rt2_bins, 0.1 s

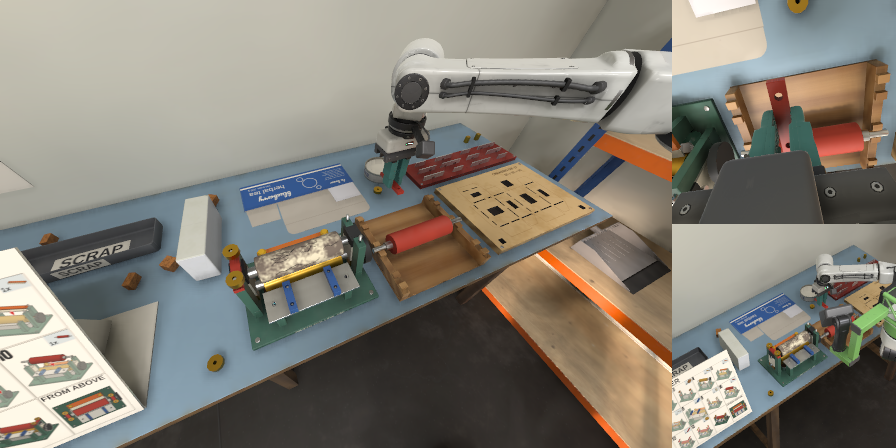R 841 -142 137, 0 0 -100, -5 -100 0, 15. Base. Head -25 50. Camera 512 162 479, 58 -27 -76, -43 -91 0

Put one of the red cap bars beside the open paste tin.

0 137 114 118 128 128 128 255 128 128 128 128 128
